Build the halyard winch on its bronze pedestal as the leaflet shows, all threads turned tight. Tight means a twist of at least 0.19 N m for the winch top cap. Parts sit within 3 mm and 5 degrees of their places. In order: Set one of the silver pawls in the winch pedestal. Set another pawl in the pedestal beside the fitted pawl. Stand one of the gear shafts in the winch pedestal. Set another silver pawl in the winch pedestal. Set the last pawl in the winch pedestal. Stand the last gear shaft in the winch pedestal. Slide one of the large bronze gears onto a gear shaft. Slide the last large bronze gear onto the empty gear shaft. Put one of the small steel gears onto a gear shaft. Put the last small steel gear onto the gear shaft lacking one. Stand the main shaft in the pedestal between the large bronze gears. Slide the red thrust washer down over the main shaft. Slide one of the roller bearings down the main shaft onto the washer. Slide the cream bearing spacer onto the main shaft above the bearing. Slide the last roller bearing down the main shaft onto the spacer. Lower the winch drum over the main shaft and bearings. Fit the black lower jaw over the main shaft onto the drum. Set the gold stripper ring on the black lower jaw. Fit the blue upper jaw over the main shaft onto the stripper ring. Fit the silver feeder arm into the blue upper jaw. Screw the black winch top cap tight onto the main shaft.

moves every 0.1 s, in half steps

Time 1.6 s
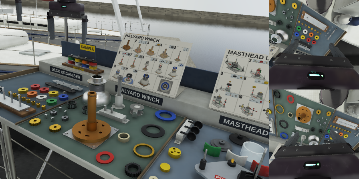C521 R442535449500600500401500512110e435460373 L361525496500600500401500512110e296447438

R497498498 L497498498
B499497497
B496488490
B493476481
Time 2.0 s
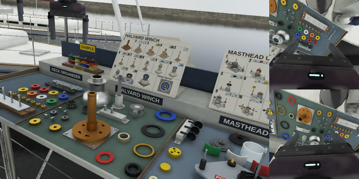C521 R445534446500600500401500514110e437460371 L365525495500600499401501514110e299447438

B489465472
B486458466
B485454463
B486455463
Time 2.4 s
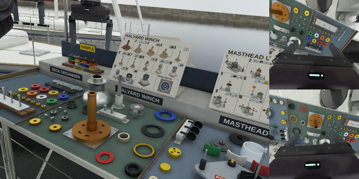C521 R471535424499600500403499524110e451461352 L397524480499600500403499524110e320447433

B487458466
B489467473
B492477481
B496489490
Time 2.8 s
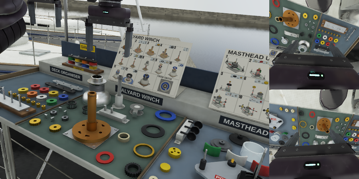C521 R484535408500600500405500531110e462460336 L415525470500600500405500531110e338446427

L497500498 B499494495
B500489492
B498477483
B497466475
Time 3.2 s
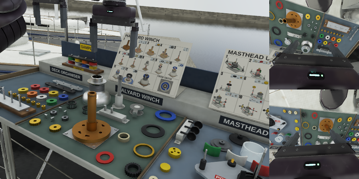C521 R490534403501600499406501535110e466460331 L422525467501600499406501535110e346447426

B496458469
B495454466
B494454466
B494457469
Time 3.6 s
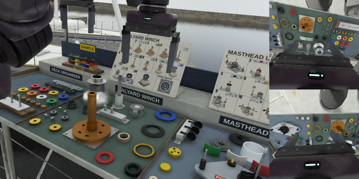C521 R514535378499600500410499544110e479461312 L454525449499600500410499544110e369447419

B496463473
B497472478
B498483486
B499494495
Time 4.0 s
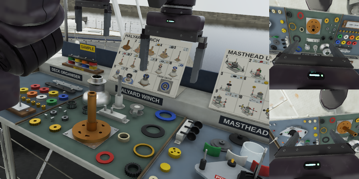C521 R524535365499600500413499549110e487460299 L467525440499600500413499549110e384447413

hold
hold
hold
hold
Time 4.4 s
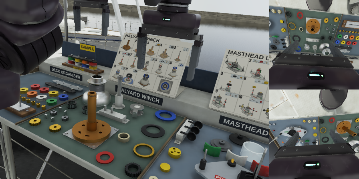C521 R521534367500600500413500549110e486460299 L464525441500600500413500549110e383446413

hold
hold
hold
hold
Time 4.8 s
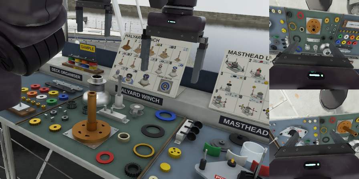C521 R523535366499600500413499549110e487460299 L467525441499600500413500549110e384447413

hold
L492498498
hold
R502502497502496501500
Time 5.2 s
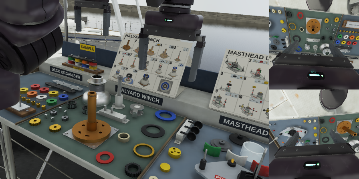C521 R522534366500600500413500549110e487460299 L466525441500600500413500549110e384447413

R504504498503492502500
R503504499504488500500
R500506500506482501500
R498508499508478502500e512516488
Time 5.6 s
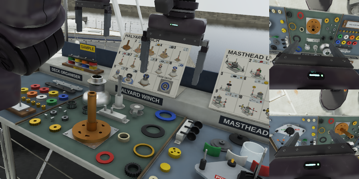C521 R523536366498600504408496538110e487462297 L466525441500600500413500549110e384447413

R501508498510476503500e514522485 L496498500
R505512499511472502500e514522485
R506516501512466500500e514524485
R503518502513462501500e515528483
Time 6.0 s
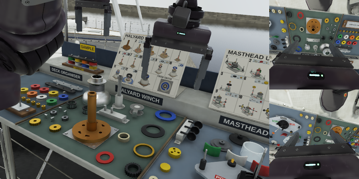C521 R525540366494599512401493515110e490467293 L466525441500600500413500549110e384447413

R502518504516460500500e516532481
R502520508517456499500e517534482
R501524510518452497500e519536483
R500526512521450496500e519540483
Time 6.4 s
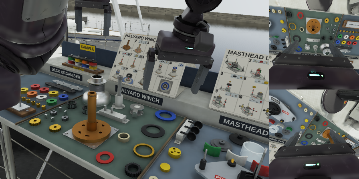C521 R526545368489597522402494479110e493475288 L466525441500600500413500549110e384447413

R498526515522446494500e521542484
R495528520523444493500e523544488
R495530525525440489500e526546492
R493530528526438487500e527548493
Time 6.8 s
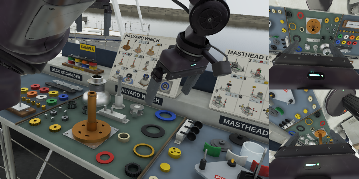C521 R526552373482593534421507439110e497485285 L466525441500600500413500549110e384447413

R489530531527438486500e527550497
R486530536529436482500e528550500
R484530539530434481500e529546506
R480528542529432478500e532546509
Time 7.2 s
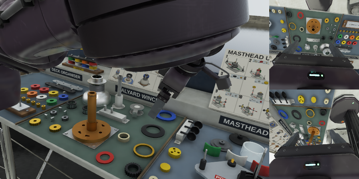C521 R523559382475587543461532413110e503495285 L466525441500600500413500549110e384447413

R476526544531432474500e530548513
R475524546532434473500e527542514
R473524546532434473500e528538519
R470522547532434473500e530534524
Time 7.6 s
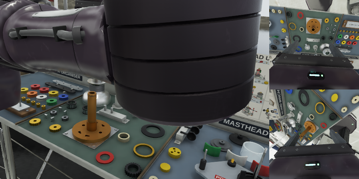C521 R518565392468581549515555418110e509505288 L466525441500600500413500549110e384447413

R469518549533436471500e528534528
R468518546533436468500e528532528
R468516546533438468500e528524528
R467514543531440467500e527524532
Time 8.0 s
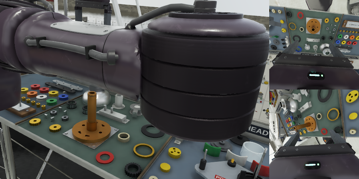C521 R512569403462577551562562452110e515511294 L466525441500600500413500549110e384447413

R467512541531442467500e527522530
R468508539531444467500e522512529
R470510536528446468500e523506532
R470510531527448470500e520508533
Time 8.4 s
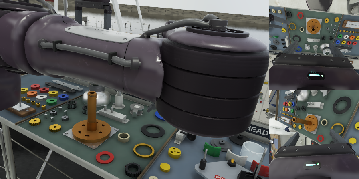C521 R505572412459575551587549498110e520514300 L466525441500600500413500549110e384447413

R472508528524452470500
R475506527523456472500
R477508523522458474500
R479506520520462474500
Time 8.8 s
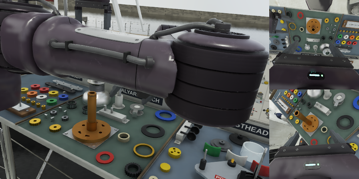C521 R501574417457575550589528535110e523515306 L466525441500600500413500549110e384447413

R480504518518466478500
R482504515517468480500e510496522
R486504512513472482500e508496518
R488504509512478484500e506496517
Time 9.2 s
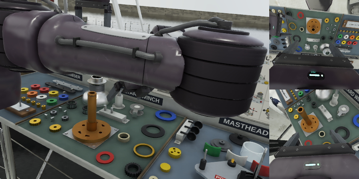C521 R497575421457576549581509557110e525515311 L466525441500600500413500549110e384446413

R490502508510482487500e505494515 Le507502504
R491502504506484490500
R494498506505490491500
R495500501503494495500
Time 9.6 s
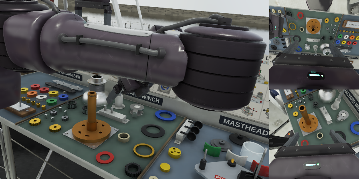C521 R496576422458577548576500565110e526514313 L466525441500600500413500549110e384446413

hold
hold
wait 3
R496496500
hold
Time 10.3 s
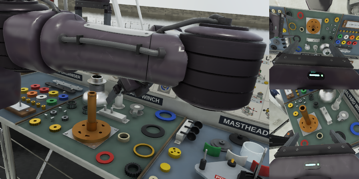C521 R496575422458577548575500566110e526514313 L466525441500600500413500549110e384446413

hold
R497498498 L485514514497486501460
L472530532494470503460
L464540546492458502460
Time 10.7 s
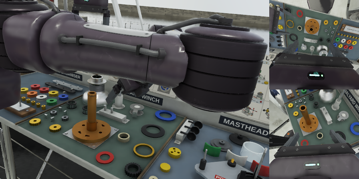C521 R496575422458577548575500566110e526514313 L463530445499600497407500536105e383447417

R492500505 L461546551492452502500
R467504520498508499500 L457550553489450503460
R439508536495516497500 L455552557488448500460
R421512551492522493500 L453554560489446498460e474534575
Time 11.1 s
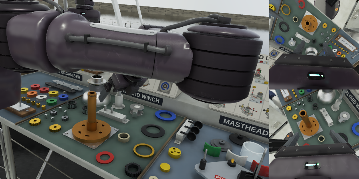C521 R488577428463579549580501560110e528514318 L454541458501599488400500496059e379451430

R410514563492526493500 L450556561489444498460e467542583
R404518571493528496500 L452556562488444497473e458554587
R404524576493530496500 L453556563489444496500e450566589
R406530577491534495500 L454556561489444496500e441576584
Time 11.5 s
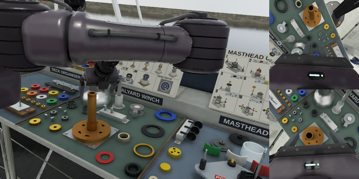C521 R467582444477583551591500540110e531514347 L444554472510598481411500455025e369462449

R408532578493534496460 L453556560490444494500e436582574
R409540576497536498460 L451556559491444492500e429584561
R412546571500538500460 L451554559492446490500e431578545
R418556561506538501500 L454552559493446489500e437564528
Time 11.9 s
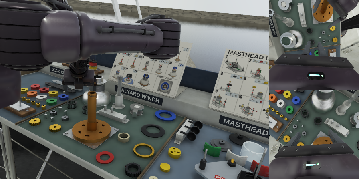C521 R448592461493584553599500513093e518517382 L433567486524595480438500422025e352480462

R424564550513540501460 L456552558494446490500
R433570539519540500460 L461550554494450490500
R440572532520540498460 L466548550496454491500e450556510
R451568524520536498460 L470540543498458492500e456556507
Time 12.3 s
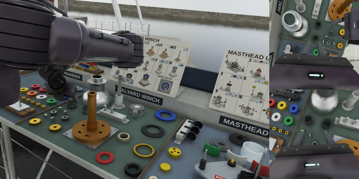C521 R433607470511577563599500484059e498530401 L425578498537592488471500404025e339492464

R460556516518528497460 L472532535500466493500
R481532505511516497467 L484518519500480496500
R497508498504506500500
R505500496
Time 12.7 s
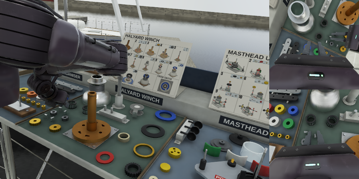C521 R429613472519572567596500473019e488538404 L422582502541591493484500401025e333497464

hold
L501498498
hold
hold
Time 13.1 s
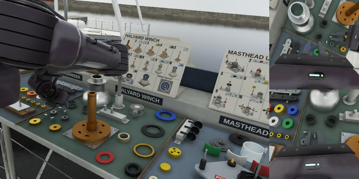C521 R429614472518572567596500473019e488538404 L422582503541591493483500401025e333497464

hold
hold
hold
hold
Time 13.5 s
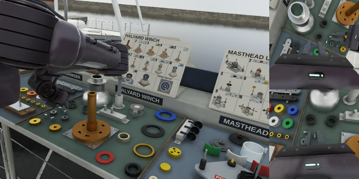C521 R429614472518572567596500473019e488538404 L422582502541591493483500401025e333497464

R502498497 L501498494
R503498495 L501496494
R503498495 L501496494
hold
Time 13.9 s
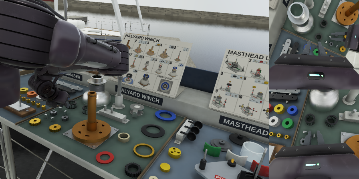C521 R430614472518572567596500473019e488537404 L422581502541591493483500401025e333497464

hold
hold
R499504497
R499512497
R499518497
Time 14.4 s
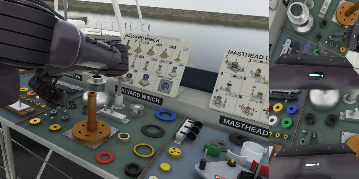C521 R430615472518572567596500473019e488538404 L422581502541591493483500401025e333497464

R499520497500498500500
R500520496
R500516496501500498481
R499508497
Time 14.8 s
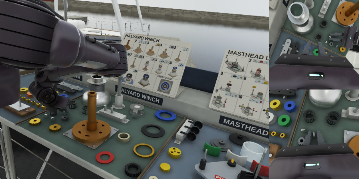C521 R429620472519572567597499474019e487538404 L422581502541591493483500401025e333497464

hold
hold
hold
hold
R502496497
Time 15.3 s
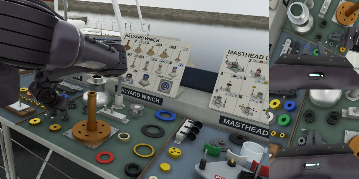C521 R429620472519572567597499474007e487538405 L422581502541591493483500401025e333497464

R502478497
R504454498499498502500
R519436495496488502500
R542424492493478500500
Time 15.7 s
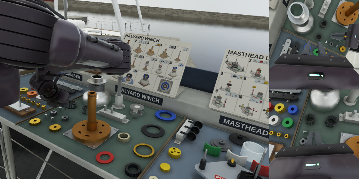C521 R431611472515573567597500478007e492535403 L422581502541591493483500401025e333497464

R558418488490468501500
R569416485489462503500 L502498497
R575420479490458501500
R578428474491456499500
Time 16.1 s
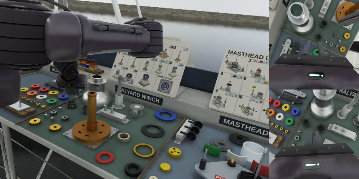C521 R446594469497578563600500505007e512518390 L422581502541591493483500401025e333497464

R582446467496456500500
R587464459500456500500
R587486451503456502500
R583504447507458504500
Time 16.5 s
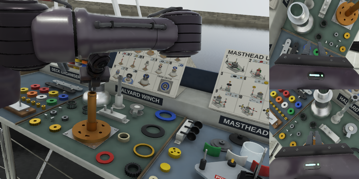C521 R464586461477578558593500538007e527512364 L422581502541591493483500401025e333497464

R573530443509462505500
R559552444509468505500
R538574455509476505500e505524456
R519588467507484504500
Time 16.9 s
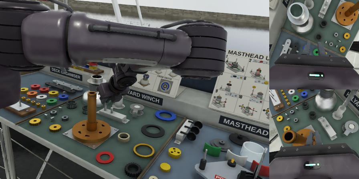C521 R477596449460573555581500559007e531517346 L423581502541591493483500401025e333497464

R500592481503492502500
R489582491
R490550497501500498500
hold
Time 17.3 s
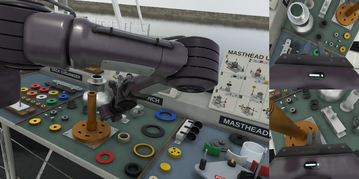C521 R477613447457572555579500562007e530524348 L423581502541591493483500401025e333497464

hold
hold
R499498497
hold
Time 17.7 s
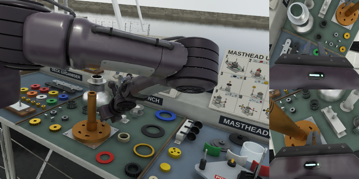C521 R477613447457572555579500562007e530524348 L422581502541591493483500401025e333497464

R498500499
hold
hold
hold
R498500499500498500500
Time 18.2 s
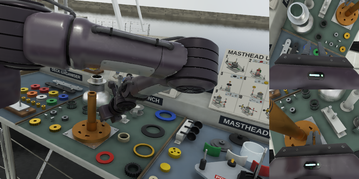C521 R477613447457572555579500562007e530524348 L422581502541591493483500401025e333497464

R497506498
R498510496500496500500
R499510497
R499508497
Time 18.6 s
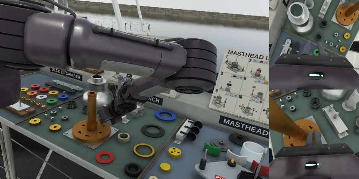C521 R476615447456572554577500564007e530524349 L422581502541591493483500401025e333497464

R499510497
R499512497
R497514501
R497508501
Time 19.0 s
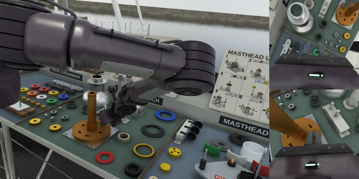C521 R476618447456572554577500564007e530526350 L423581502541591493483500401025e333497464

R498502499502500501500
hold
hold
R498500499498500499510
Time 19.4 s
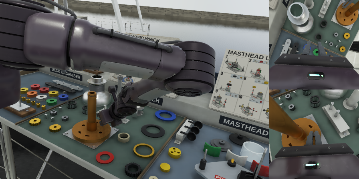C521 R476618447456571554577500564007e530526350 L422581502541591493483500401025e333497464

R498500499498500499509
hold
hold
hold
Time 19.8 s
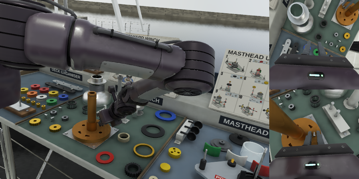C521 R476618447456572553577500564017e530526350 L422581502541591493483500401025e333497464

R499500497
hold
R499484497
R499464497
R501440503500492500500
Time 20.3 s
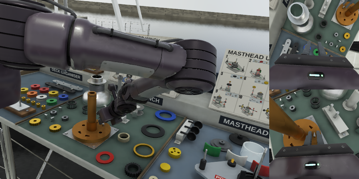C521 R476615447456572554577500564016e530524349 L422581502541591493483500401025e333497464

R502418508498480499503
R494410518494472494500e500450532
R478414526490470489500e495446560
R456426535488474486500e482448582
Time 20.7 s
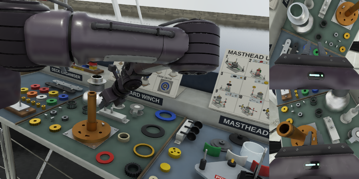C521 R475597451450576542564500577019e530514354 L423581502541591493483500401025e333497464

R434444538487478483500
R415468534487484483500
R402488528490488485500
R396508520493492489500
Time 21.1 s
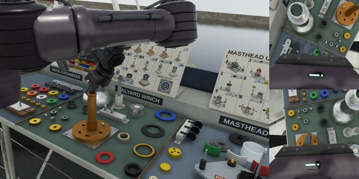C521 R457589459455585528554500584019e522507375 L422581502541591493483500401025e333497464

R391526512497496494500
R390544505501496498500
R393556500504496505500
R397562497505498508500
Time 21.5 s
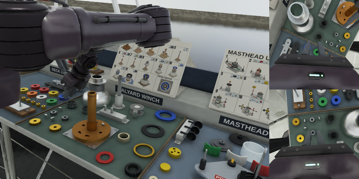C521 R433598461456586526551500586019e512513390 L422581502541591493483500401025e333497464

R403566496506500510500
R412562495506500510500e460554532
R425554493507500509500e460546528
R450534494506500506500e475532515
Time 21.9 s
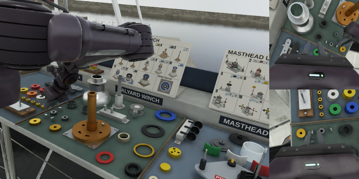C521 R413612460450582528550501587019e503524398 L422581502541591493483500401025e333497464

R481514496e491518504
R499500497
hold
hold
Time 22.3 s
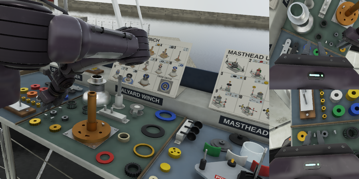C521 R411614460449581529550500586019e502526399 L422581502541591493483500401025e333497464

hold
R501506498500502500500
R502512497500504500500
R502518497
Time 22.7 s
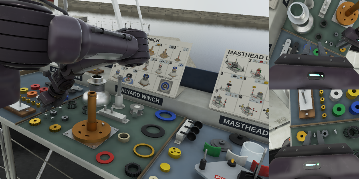C521 R411615460450581530552500586019e501527399 L422581502541591493483500401025e333497464

R504522498500502500500
R502522497
R499516497502502501481
R499508497
